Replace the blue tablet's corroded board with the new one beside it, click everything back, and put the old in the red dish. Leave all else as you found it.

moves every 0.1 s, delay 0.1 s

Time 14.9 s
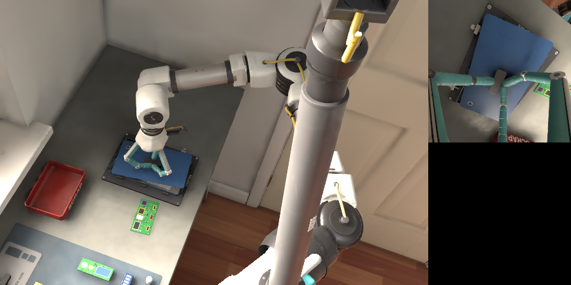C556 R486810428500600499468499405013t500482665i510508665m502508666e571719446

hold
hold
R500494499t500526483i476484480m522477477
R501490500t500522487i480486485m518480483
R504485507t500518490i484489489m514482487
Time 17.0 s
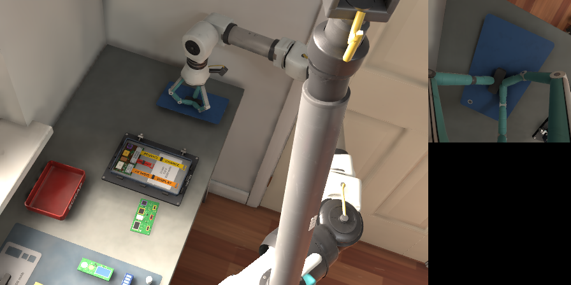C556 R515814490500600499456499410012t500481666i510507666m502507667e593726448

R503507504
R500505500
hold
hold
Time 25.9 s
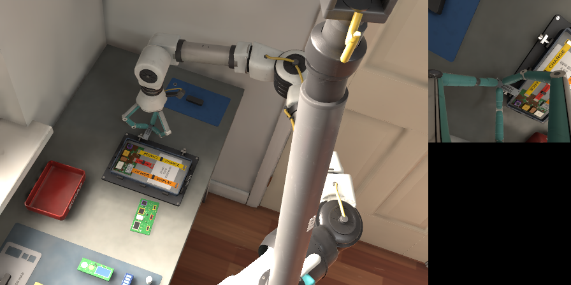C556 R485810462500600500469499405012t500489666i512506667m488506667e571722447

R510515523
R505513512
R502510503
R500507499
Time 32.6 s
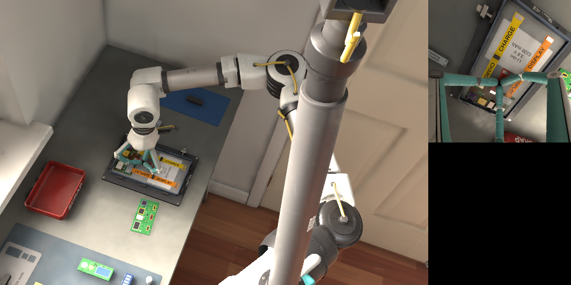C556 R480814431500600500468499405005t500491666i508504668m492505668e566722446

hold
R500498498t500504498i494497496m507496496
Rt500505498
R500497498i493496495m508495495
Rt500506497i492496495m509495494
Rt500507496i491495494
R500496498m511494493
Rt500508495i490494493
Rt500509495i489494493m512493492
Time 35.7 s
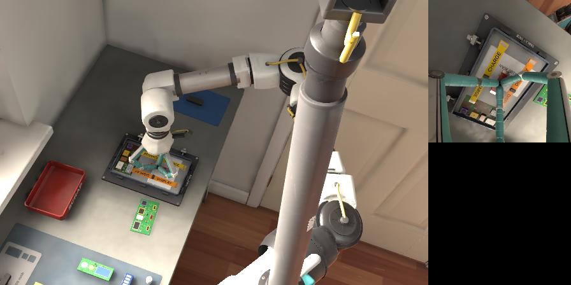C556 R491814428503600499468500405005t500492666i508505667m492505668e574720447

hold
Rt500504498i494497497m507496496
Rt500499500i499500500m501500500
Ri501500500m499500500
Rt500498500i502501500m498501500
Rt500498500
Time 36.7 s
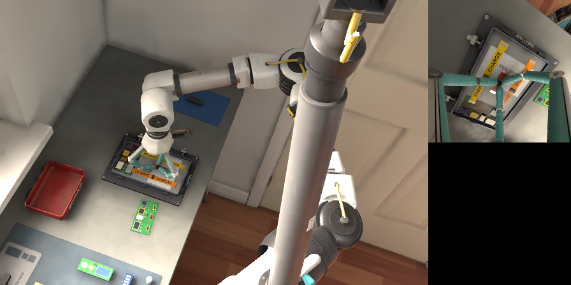C556 R491814428503600498468500405011t500489667i511506668m489506668e574720447

R503483510501500502500
R504483516501500502500
R505487518501500502500
R504493514
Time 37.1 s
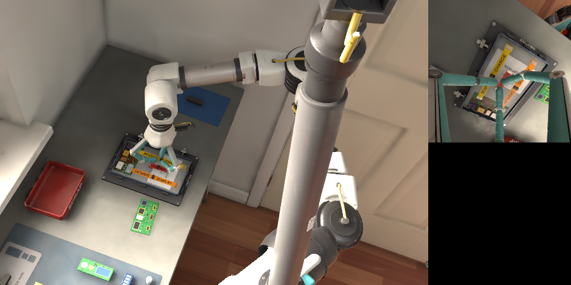C556 R492809432501600499468500405011t500488667i511506668m489506668e577718447

hold
hold
hold
R500499499
hold
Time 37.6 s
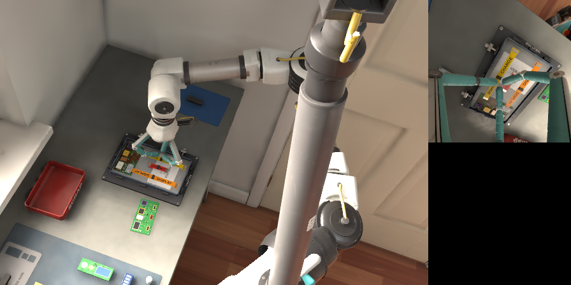C556 R493808435500600500468500405011t500488667i511506668m489506668e579718447

R500501499
R500506499
R500510499
R500513499
R500511499
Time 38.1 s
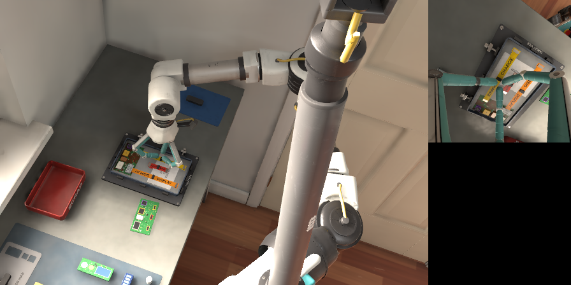C556 R493810435500600500468500405011t500488667i511506668m489506668e579719447

R500509498
R500506498
R500505498
R500502499501500501500
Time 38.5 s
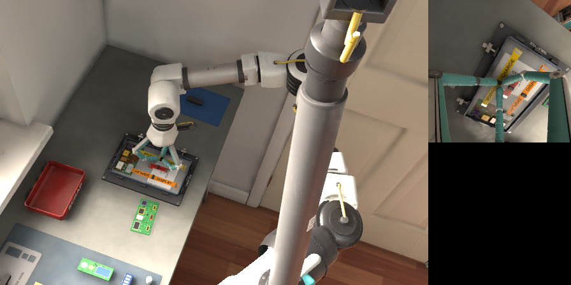C556 R493814435500600500468500405011t500488667i511506668m489506668e579721447

hold
R500499499
R500499499500500500500t500499501
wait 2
Rt500505500i496497500m505497500
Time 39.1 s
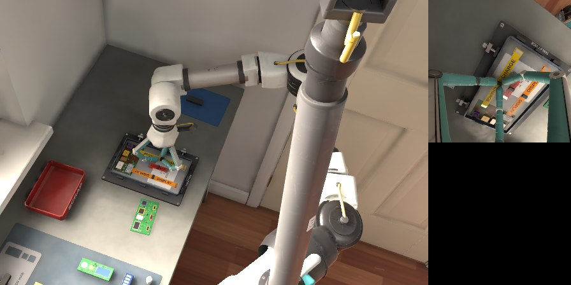C556 R493815435500600500468500405012t500488668i511506668m489506668e579721447

hold
Rt500500499i496498500
Rt500503498i497499498m503498497
Rt500505497i494497496m506497495
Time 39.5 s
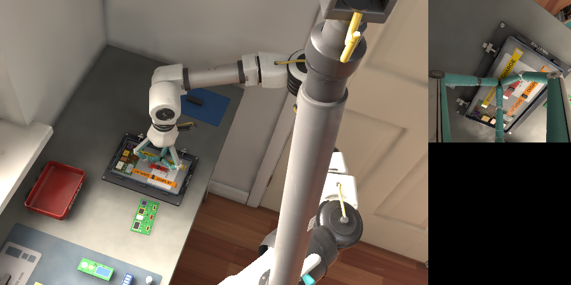C556 R493814435500600500468500405006t500490667i508504668m492504668e579721447

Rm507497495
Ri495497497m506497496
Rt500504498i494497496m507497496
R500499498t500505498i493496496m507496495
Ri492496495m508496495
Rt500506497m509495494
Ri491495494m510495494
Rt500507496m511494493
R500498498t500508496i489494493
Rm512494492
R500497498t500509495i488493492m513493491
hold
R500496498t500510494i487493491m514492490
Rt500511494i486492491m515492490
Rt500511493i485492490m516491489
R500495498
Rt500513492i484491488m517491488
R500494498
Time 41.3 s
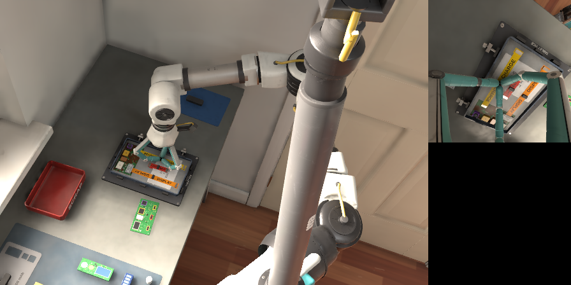C556 R493814435500600500468500405005t500492666i508504668m492504668e579721447

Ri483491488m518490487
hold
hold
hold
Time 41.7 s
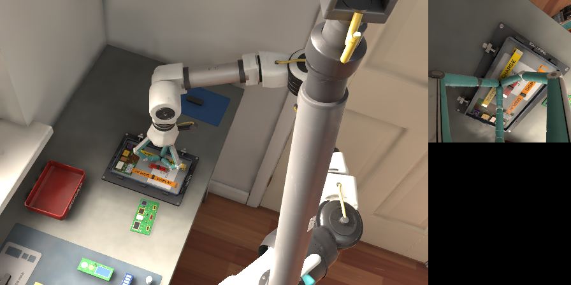C556 R493813435500600500468500405005t500492666i508505668m492505668e579720447

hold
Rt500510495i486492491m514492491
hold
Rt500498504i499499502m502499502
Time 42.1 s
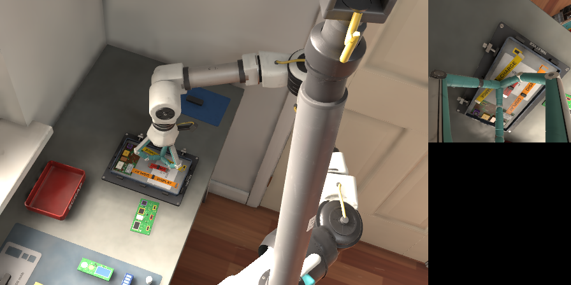C556 R493813435500600500468500405000t500496663i504503665m495502665e579720447

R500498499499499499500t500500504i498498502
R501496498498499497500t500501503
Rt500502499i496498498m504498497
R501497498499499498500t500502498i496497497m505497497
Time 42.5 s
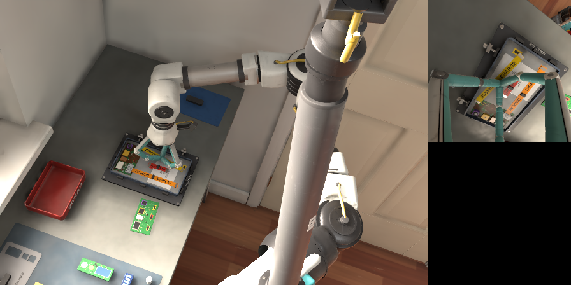C556 R493813435502600499469499405000t500495668i505503669m495503669e579720447

Rt500502498
Rm505497497
hold
R500497499t500501499i497498498m504498497
R500493499501500501500t500493500i505503499m496503499
R500488499t500483501i515509500m486509499
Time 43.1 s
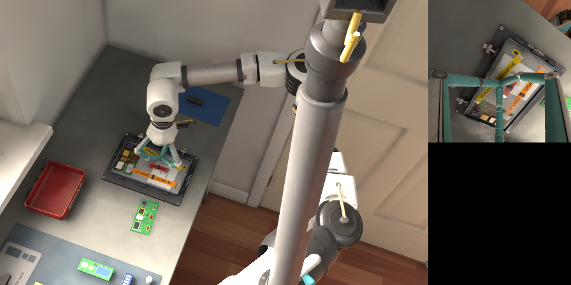C556 R494812435503600498470499405000t500494667i505503668m495502668e578720447

R500486498502500502500t500479501i519511500m481512500
R500487498
R500491499m492504500
hold
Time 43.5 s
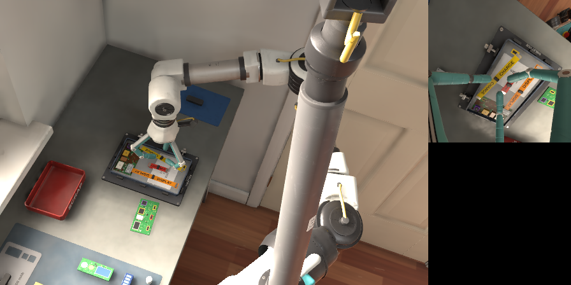C556 R493809435501600500470500405039t500473668i522513668m478513668e580718447

hold
hold
R500498499500496500500t500505500i496498500m504498500
R500499499501490500500t500510500i491495500m509495500
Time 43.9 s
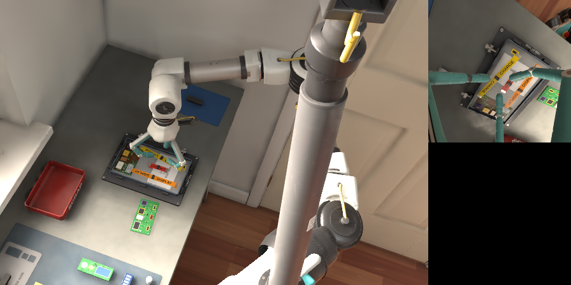C556 R493808435501600500470500405043t500472668i524514668m476514668e580718447

R500499499502480499500t500512500i489494500m511494500
R500499499502471499500t500511500i490494500m510494500
R500499499502464498500t500504498i496498498m504498498
R500499500503461497500t500502500i499499500m501499500
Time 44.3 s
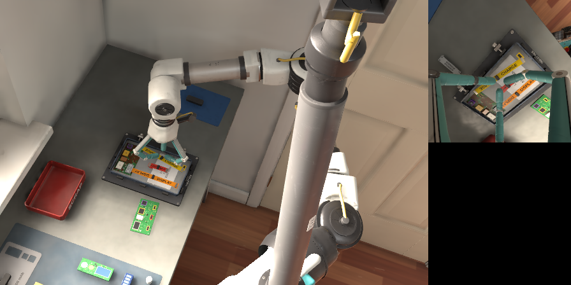C556 R493808435501600502495502400016t500486668i512507668m487507668e579718447

R500499500503459497500t500503499i497498499m503498499e494497499
R500498500503458496500t500508497i492495496m508495496
R500498500502458496500t500501500i499499500m502499500
R500499500502458495500m499501501
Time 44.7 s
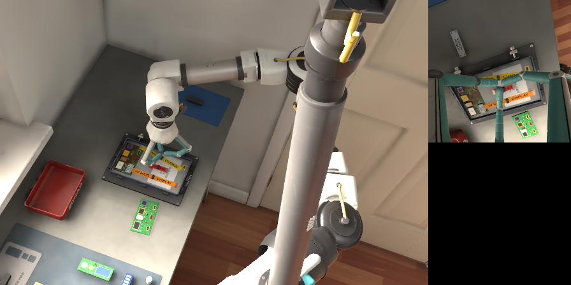C556 R494808436504600506549504413003t500492665i507504665m493504665e577717447

R500499500502460495500
R500499500501463495500
R500499500501471496500i500501501
R500500500501480498500
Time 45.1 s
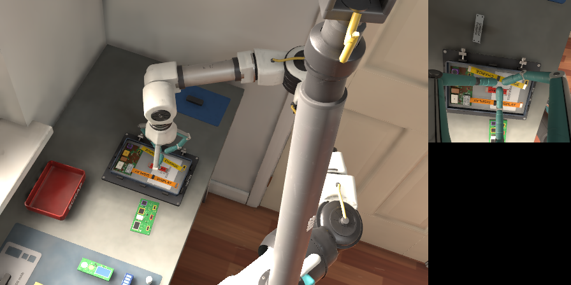C556 R494808437506599509580501440011t500488667i511506667m490506667e576718447

R500499499501489499500
hold
hold
hold
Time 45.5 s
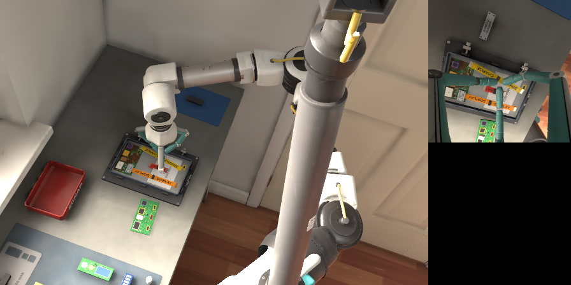C556 R494808437506599511587500451011t500488667i511506668m490506667e575718447

R500503500494501502500
R500508500490501503500
R501512501490501503500
R500513499
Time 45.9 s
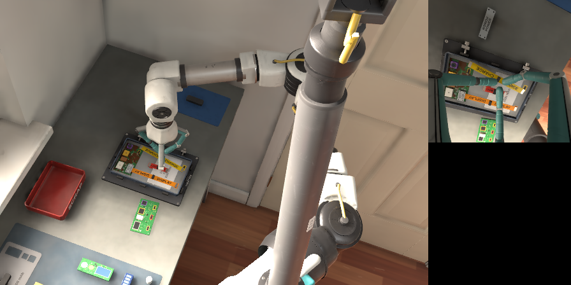C556 R494810437503600502587498450011t500488667i511506668m490506667e578721448

R499510498
R500508498
R500505498
R500503499
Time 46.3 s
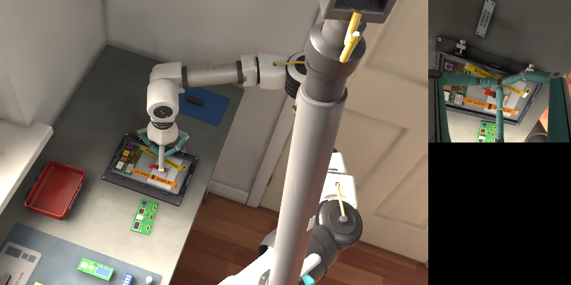C556 R494814436503600500587498450011t500488667i511506668m490506667e579723448

hold
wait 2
Rt500502501i497498500m502499501
Rt500504501i496497500m504498501
Rt500505500i496497500
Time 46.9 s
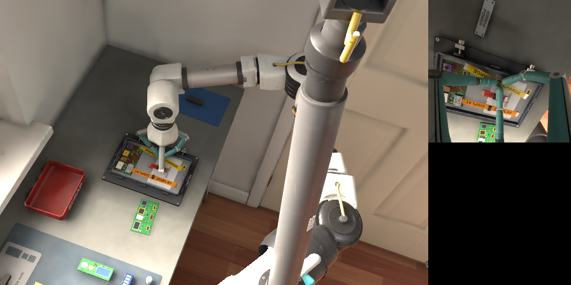C556 R494814436503600501587498450009t500489668i509506668m491505668e579724448

Rt500502500i499499500m501500500
Rt500504497i494497496m505497496
Rm506497496
Rt500505497i492496495m507495495
R500498499t500505497i492495495m508495495
R500497499t500506497i491495495m509495495
R500494499i490494494m510495494
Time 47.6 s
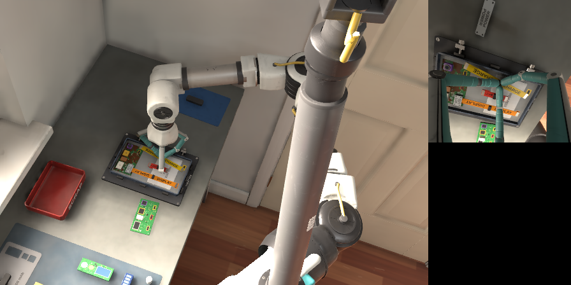C556 R494814436503600501587498450005t500492667i508505668m492505668e579724448

R500492498t500507496m511494494
R500490498t500508496i489494493m511494493
R500491499t500508495i488493492m512493492e500494499
R500493499e499495499
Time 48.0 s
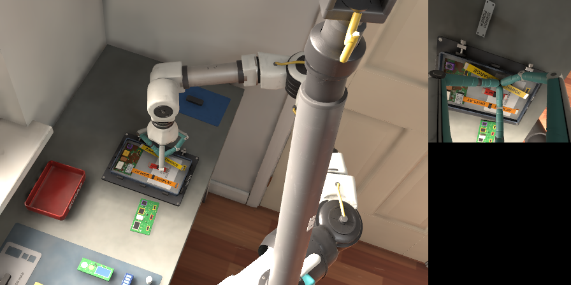C556 R494812436502600501587498450005t500492667i508505668m492505668e579723448

Rt500510494i487492491m513492491
hold
Ri485492490m515492490
Rt500511493i484491490m516491490
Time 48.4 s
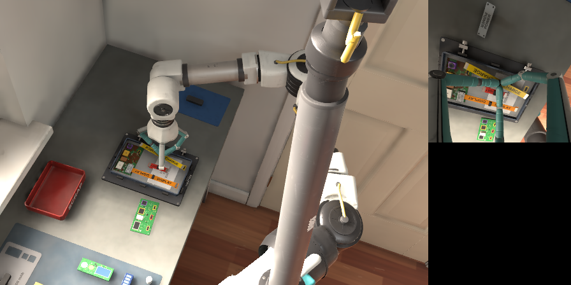C556 R494811436503600501587498450005t500492666i508505668m492505668e579721447

hold
R501500498500499499500t500510494i486492491m515492491
R503502497500498498500m514492491
R506503495499495498500
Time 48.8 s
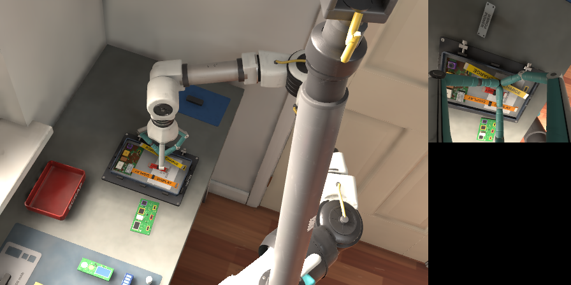C556 R494811436503600501587497451005t500492666i508505668m492505668e579721447

R510502494499493498500
R514501493499491499500t500509495i487492492
R516500492500490499500
R515500492500490500500
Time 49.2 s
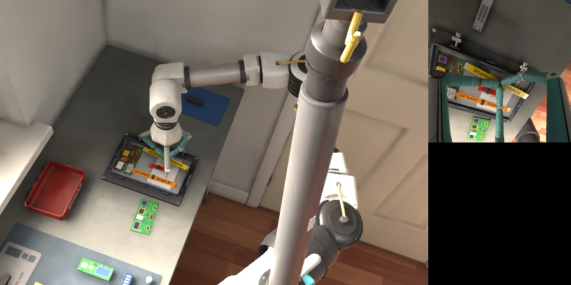C556 R498812435505600500591495458005t500492667i508505668m492505668e580722448

R513501492500491500500i487493492m513493492
R509502494499494500500
R505503496
R502502498500498499500
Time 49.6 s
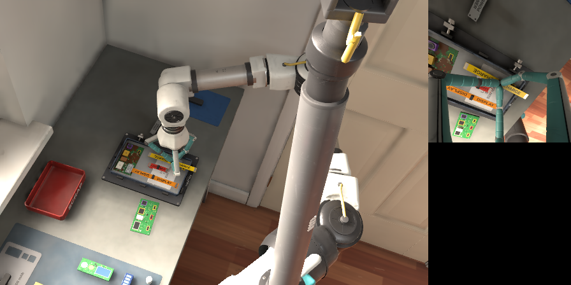C556 R502813432505600500594495468005t500492667i508505668m492505668e584722448

hold
hold
R500499499500500500500
hold
Rt500507496i490494494m510494494
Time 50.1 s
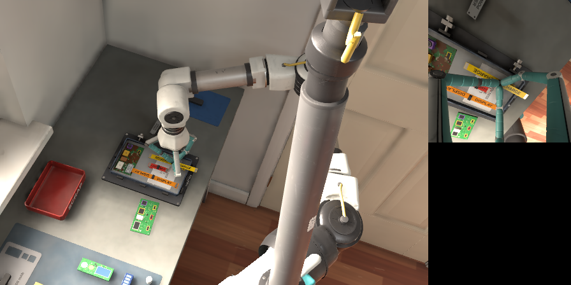C556 R502813432506600500595494469005t500492667i508505668m492505668e584723448

Rt500502499i496498498m504498498
Rt500499500i501500500m499500500
Rt500498500i501501500m499501500
Rt500497500i502501500m498501500
Rt500497500i503502500m497502500
Rt500494500i505503500m495503500
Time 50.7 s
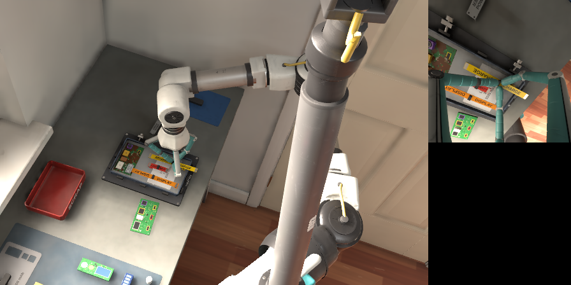C556 R502813432506600500595495469008t500490667i510505668m490506668e584723448

Rt500493501i506503500m495503500
hold
hold
R500498499i500500499
